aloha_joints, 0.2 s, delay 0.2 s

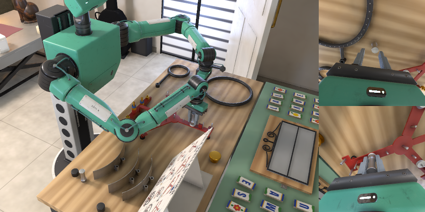R joints 63 -1 -54 75 50 -114 160, 627 57 75, 0 -2 -100, -98 19 -1, 24. L joints 89 58 -91 105 -92 88 -133, 569 323 90, 0 0 -100, 0 -100 0, 44. Torso joints 559. Base. Camera 968 -973 1006, -36 70 -62, 88 48 3
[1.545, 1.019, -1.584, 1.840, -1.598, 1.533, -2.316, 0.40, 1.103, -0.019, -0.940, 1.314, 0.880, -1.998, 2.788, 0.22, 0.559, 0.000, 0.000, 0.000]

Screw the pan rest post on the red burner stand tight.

[1.544, 1.018, -1.584, 1.841, -1.599, 1.533, -2.315, 0.40, 1.252, 0.062, -1.177, 1.315, 1.141, -1.840, 2.387, 0.36, 0.559, 0.000, 0.000, 0.000]
